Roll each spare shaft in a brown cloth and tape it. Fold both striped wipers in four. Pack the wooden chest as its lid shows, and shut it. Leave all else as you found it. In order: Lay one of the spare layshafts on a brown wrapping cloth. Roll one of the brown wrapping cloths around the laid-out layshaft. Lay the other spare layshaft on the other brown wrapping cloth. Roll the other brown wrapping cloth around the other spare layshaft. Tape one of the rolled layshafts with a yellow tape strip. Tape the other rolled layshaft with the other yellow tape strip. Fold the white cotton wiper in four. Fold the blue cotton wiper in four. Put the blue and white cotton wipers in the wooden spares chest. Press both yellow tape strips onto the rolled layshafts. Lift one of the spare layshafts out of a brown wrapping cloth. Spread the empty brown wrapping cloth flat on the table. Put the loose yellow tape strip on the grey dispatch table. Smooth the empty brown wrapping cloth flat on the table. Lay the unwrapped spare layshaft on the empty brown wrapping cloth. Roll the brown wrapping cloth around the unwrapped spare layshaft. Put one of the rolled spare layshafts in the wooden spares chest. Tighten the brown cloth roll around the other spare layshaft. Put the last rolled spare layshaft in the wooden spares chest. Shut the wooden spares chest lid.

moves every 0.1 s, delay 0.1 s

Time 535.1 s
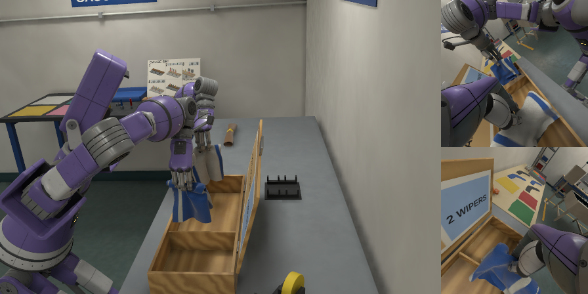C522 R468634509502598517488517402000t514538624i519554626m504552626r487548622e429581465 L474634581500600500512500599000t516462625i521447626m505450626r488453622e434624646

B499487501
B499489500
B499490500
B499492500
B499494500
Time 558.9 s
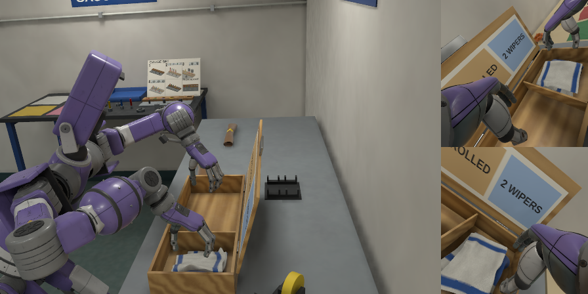C522 R470661473498600500599502489071t515504625i521589625m504590625r487590622e403615413 L476650544493600503417492556058t515490625i521416626m504417625r487416622e441616628

R502513509500500499500e508499504 L503500520502489502500
R502513509 L503500520501489502500
R501514506500500499500 L503500520501489502500
R501517503500500499500 L503500520502488502500
R501516501 L503500519502489502500e493495506
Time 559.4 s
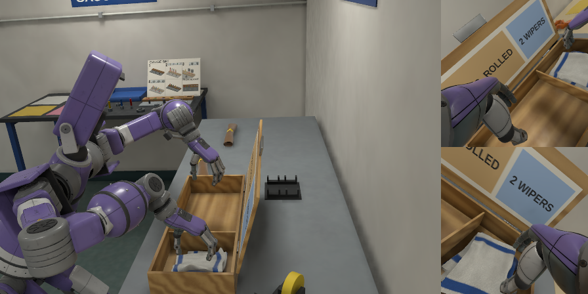C522 R471669477500600500599500489071t515504625i521589625m504590625r487590622e406616415 L476650554488599503408488538058t515490625i521416626m504417625r487416622e437617632

R500516501 L503500520502488502500
R500516501 L503500520501488502500
R500516501 L503500519501489502500
R500515501 L503500516501490502500
R500513500 L502500515502491501500
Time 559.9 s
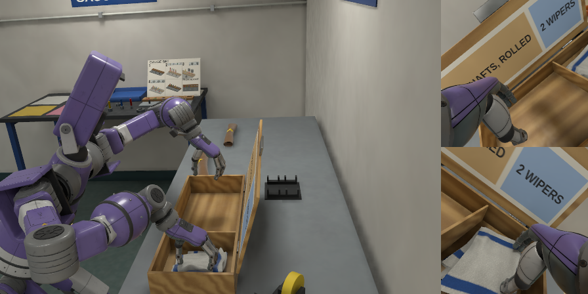C522 R471676477500600500599500489071t515504625i521589625m504590625r487590622e407619415 L477650563484599502403484520058t515490625i521416626m504417625r487416622e434616635

R500510500 L501500511502493501500
R500507500 L501500508501495501500
R500504500
hold
hold
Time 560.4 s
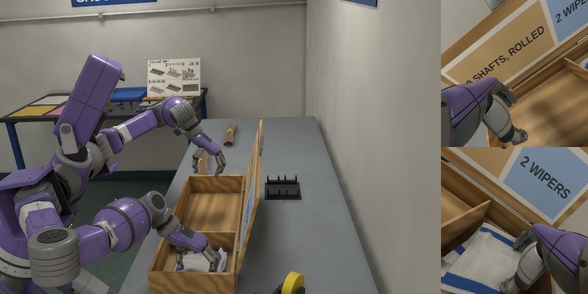C522 R471680477500600500599500489071t515504625i521589625m504590625r487590622e408621415 L478650567483598502402482511058t515490625i521416626m504417625r487416622e432616637

R500502500
R500504500
R500506500
R500506500
R500506500
R500505500
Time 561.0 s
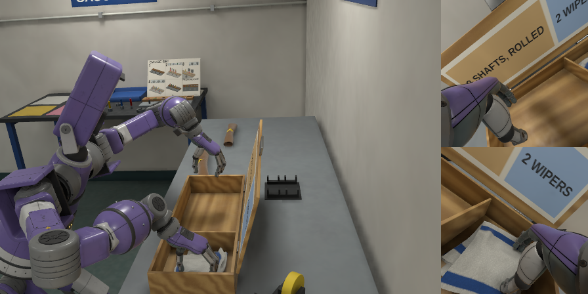C522 R471682477500600500599500489071t515504625i521589625m504590625r487590622e408623415 L478650567483598502402483511058t515490625i521416626m504417625r487416622e432616637

R500505500
R500505500
R500504500t500500499
hold
hold
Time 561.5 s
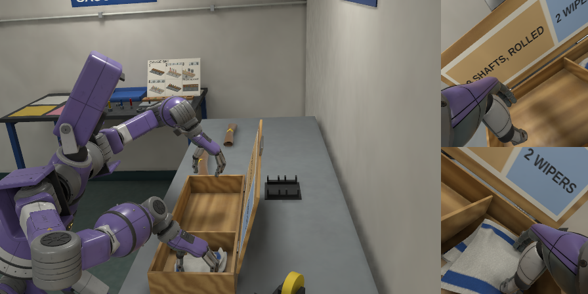C522 R471684478500600500599500489071t515504624i521589625m504590625r487590622e409623415 L478650567483598502402483511058t515490625i521416626m504417625r487416622e432616637

hold
R500497499
R500492500t499501500
R500485500t499501501e498489499
R500480500
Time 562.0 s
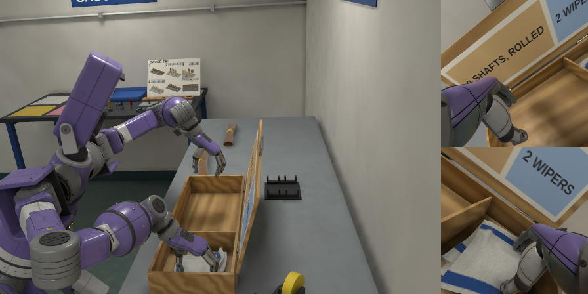C522 R471682477500600500599500489071t515504624i521589625m504590625r487590622e408623415 L478650567483598502402482511058t515490625i521416626m504417625r487416622e432616637

R500475500
R500473500t501500500
R500471500
R499471499
R497471497
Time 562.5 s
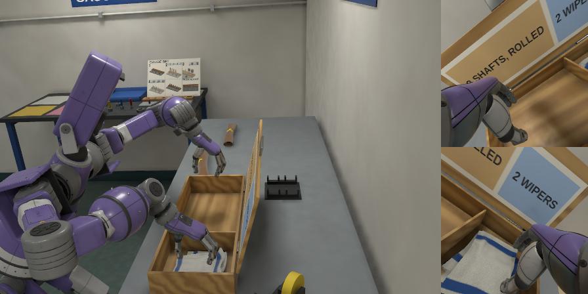C522 R471669477500600500599500489070t515505625i521589625m504590625r487590622e407617415 L478650567483598502402482511058t515490625i521416626m504417625r487416622e432616637

R495474494
R494477492
R493481491
R494485493
R496490495
